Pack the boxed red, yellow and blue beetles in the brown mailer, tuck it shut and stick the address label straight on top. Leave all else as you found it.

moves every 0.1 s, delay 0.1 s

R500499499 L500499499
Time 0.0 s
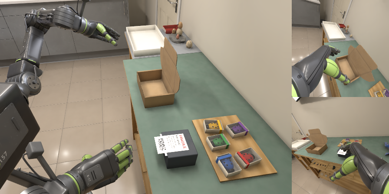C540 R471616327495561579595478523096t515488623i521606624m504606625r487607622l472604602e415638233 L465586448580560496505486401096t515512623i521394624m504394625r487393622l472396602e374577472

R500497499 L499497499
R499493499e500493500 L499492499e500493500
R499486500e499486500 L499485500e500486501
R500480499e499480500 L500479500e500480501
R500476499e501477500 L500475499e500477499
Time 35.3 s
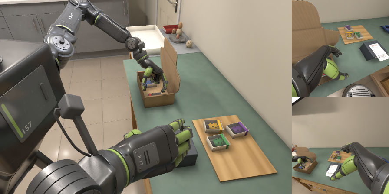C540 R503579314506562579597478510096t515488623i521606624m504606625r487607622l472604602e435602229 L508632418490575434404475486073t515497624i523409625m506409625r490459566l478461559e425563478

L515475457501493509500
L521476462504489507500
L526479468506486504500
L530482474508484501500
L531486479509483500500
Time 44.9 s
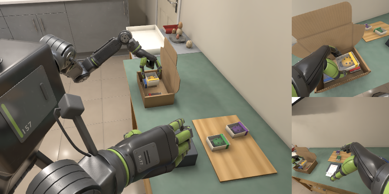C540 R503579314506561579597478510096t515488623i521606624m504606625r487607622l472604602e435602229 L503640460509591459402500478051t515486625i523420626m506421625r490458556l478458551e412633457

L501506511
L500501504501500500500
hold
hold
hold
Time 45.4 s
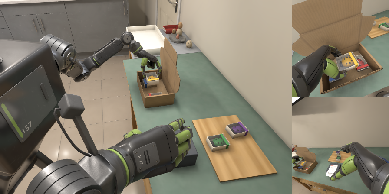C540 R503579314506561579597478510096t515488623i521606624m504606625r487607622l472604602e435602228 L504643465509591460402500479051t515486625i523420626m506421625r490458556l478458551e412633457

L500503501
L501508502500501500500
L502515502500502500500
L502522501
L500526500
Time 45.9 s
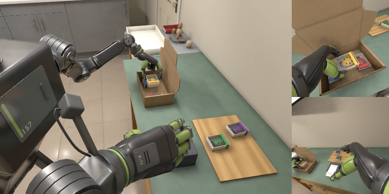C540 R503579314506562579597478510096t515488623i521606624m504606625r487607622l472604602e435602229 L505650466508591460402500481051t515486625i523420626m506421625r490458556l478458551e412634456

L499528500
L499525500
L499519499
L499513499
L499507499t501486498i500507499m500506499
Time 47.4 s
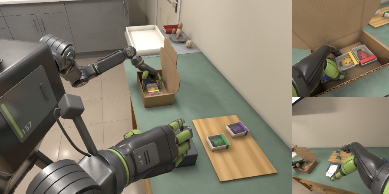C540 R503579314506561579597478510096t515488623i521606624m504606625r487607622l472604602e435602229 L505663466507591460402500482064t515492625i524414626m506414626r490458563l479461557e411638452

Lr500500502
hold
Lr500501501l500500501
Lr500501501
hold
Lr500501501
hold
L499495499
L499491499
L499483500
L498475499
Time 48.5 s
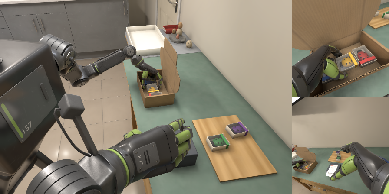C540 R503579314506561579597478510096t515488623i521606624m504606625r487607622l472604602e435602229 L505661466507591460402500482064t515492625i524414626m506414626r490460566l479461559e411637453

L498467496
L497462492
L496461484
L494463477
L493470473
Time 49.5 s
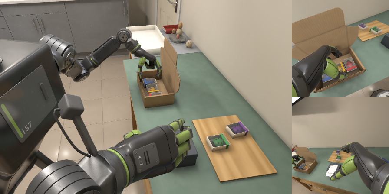C540 R503579314506561579597478510096t515488623i521606624m504606625r487607622l472604602e435602229 L501635452507591460402500482064t515492625i524414626m506414626r490460566l479461559e412633457

hold
hold
B500502502
B498509507
B495519515
B493529523
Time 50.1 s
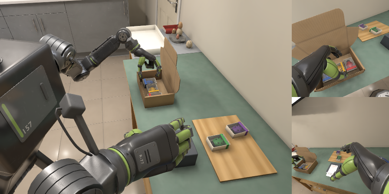C540 R504580317505561579597478511096t515488623i521606624m504606625r487607622l472604602e438602233 L500634454508592460402500480064t515492625i524414626m506414626r490460566l479461559e409633462

B491538531
B488546537
B486552542
B485556545
B485558547
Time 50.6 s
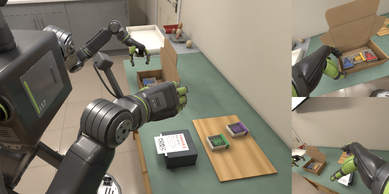C540 R505579356494561579595478524096t515488623i521606624m504606625r487607622l472604602e452602265 L484634492513591461405500468064t515492625i524414626m506414626r490460566l479461559e392633487

B484559548
B485558547
B485556545
B487551541
B488544536
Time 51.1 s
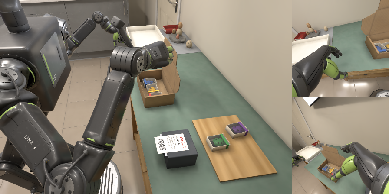C540 R499579411480562576589479541096t515488623i521606624m504606625r487607622l472604602e463602307 L452635540520591464413500451064t515492625i524414626m506414626r490460566l479461559e366633516

B491537530
B493528523
B496519515
L501498497 B498509508
hold
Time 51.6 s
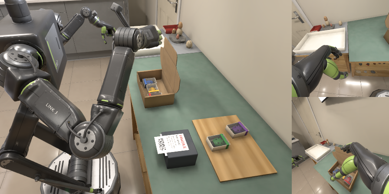C540 R493579432474562574585478548096t515488623i521606624m504606625r487607622l472604602e465602326 L437634557523591466417500444064t515492625i524414626m506414626r490460566l479461559e353633527

hold
hold
hold
hold
hold
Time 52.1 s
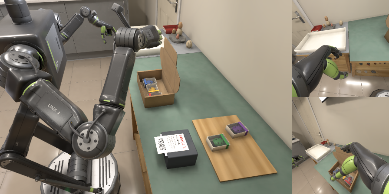C540 R493579431474561574585478548096t515488623i521606624m504606625r487607622l472604602e465602326 L437634557523591466417500444064t515492625i524414626m506414626r490460566l479461559e353633527

hold
hold
hold
hold
Ri501500500m501500500r500484501l500495502
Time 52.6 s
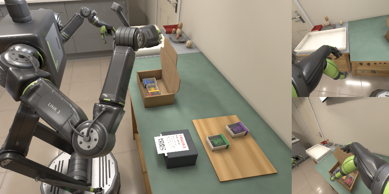C540 R493579431474561574585478548096t515488623i521606624m504606625r487607622l472604602e465602326 L437634557523591466417500444064t515492625i524414626m506414626r490460566l479461559e353633527

Ri502500500r500456492l502471507
Ri502500500m502500500r502439465l506443491
Rr503455448l507443463
Rl504470455
Rl500494469
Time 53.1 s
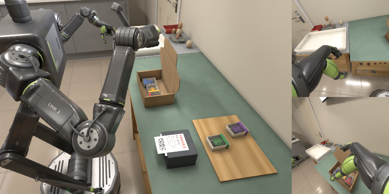C540 R493579432474561574585478548096t515488623i523605624m506606625r490540578l479539580e465602326 L437634557523591466417500444064t515492625i524414626m506414626r490460566l479461559e353633527

Rl500502489
Rr500501496l501501496
R499499499
R498499500501500502500r500500498
R497499501502501504500r500500499
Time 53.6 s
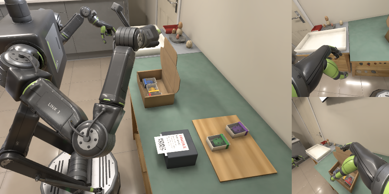C540 R493579432474561575585479548096t515488623i523606624m506606625r490540567l479539560e465602326 L437634557523591466417500444064t515492625i524414626m506414626r490460566l479461559e353633527

R497498501504501506500
R496498502505501508500e498503498
R496498503506501510500e498501498
R495497504508502512500e498502499
R494497504509502515500e497504498
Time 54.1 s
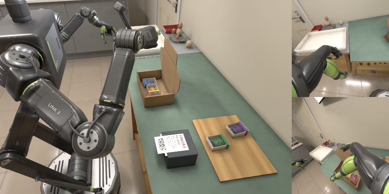C540 R491578434467550580589487544096t515488623i523606624m506606625r490540566l479539560e464603326 L437634557523591466417500444064t515492625i524414626m506414626r490460566l479461559e353633527

R493497504510502518500e497504499
R493496505510502520500e497504498
R493496505511502522500e496505497
R494495504512503524500e496506498
R495495503513503527500e495507498
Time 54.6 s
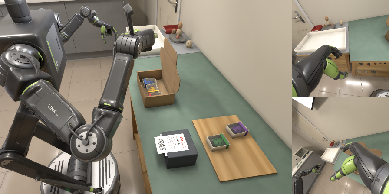C540 R488575437457516589590516540096t515488623i523606624m506606625r490540566l479539560e463605325 L437634557523591466417500444064t515492625i524414626m506414626r490460566l479461559e353633527

R495495503514502530500e495507498
R496494502515502532500e494506497
R497495501515502534500e494507497
R499496500515501535500e494507497
R501497499516500538500e493507497
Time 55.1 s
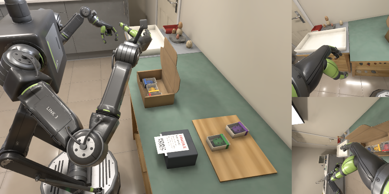C540 R486571439464473589573551546096t515488623i523606624m506606625r490540566l479539560e460609323 L437634557523591466417500444064t515492625i524414626m506414626r490460566l479461559e353633527

R502498498516500540500
R503500496516499542500
R504502495517498543500e492508496
R505503494518498544500e492506495
R506506494518497545500
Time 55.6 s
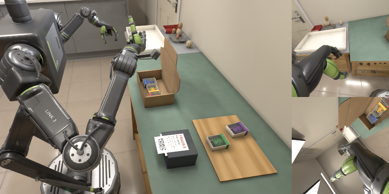C540 R490570437501432574521572566096t515488623i523606624m506606625r490540566l479539560e455613321 L437634557523591466417500444064t515492625i524414626m506414626r490460566l479461559e353633527

R507509493518496546500
R508512493518496547500e491507495
R507514492519495547500
R506516492521495547500
R506518492522495548500e491506496
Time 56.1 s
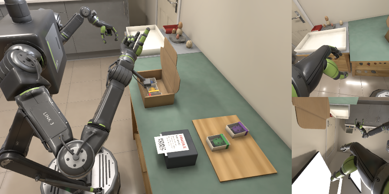C540 R496576433557437552463537585096t515488623i523606624m506606625r490540566l479539560e451616319 L437634557523591466417500444064t515492625i524414626m506414626r490460566l479461559e353633527

R504520492522494547500e490507497
R503521492523494546500e489508496
R502522492524494545500e490506496
R501523492525495544500e490506496
R500522491525495542500e490504496
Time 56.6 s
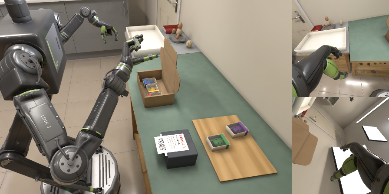C540 R500590429589484543454461580096t515488623i523606624m506606625r490540566l479539560e445620317 L437634557523591466417500444064t515492625i524414626m506414626r490460566l479461559e353633527

R499522491526496541500e490504496
R498522491526497540500e491504496
R497521491526498538500e491504497
R497520491526498536500e491503497
R497519490526499534500e491503498
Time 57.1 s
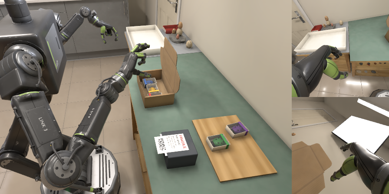C540 R499604425581527552501411545096t515488623i523606624m506606625r490540566l479539560e440622315 L437634557523591466417500444064t515492625i524414626m506414626r490460566l479461559e353633527

R497518490526501532500e492503497
R497517489525502530500e493502497
R497517489524503528500e493502497
R497516489524503526500e493502498
R498515489523504524500e493502498
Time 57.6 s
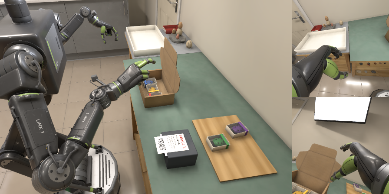C540 R496615419561540569557418497096t515488623i523606624m506606625r490540566l479539560e436623313 L437634557523591466417500444064t515492625i524414626m506414626r490460566l479461559e353633527

R498514489521505522500e494502498
R497514489519505520500e495501498
R497513489517505517500e495501498
R498511490516505515500e495501498
R498510490515505514500e496501499
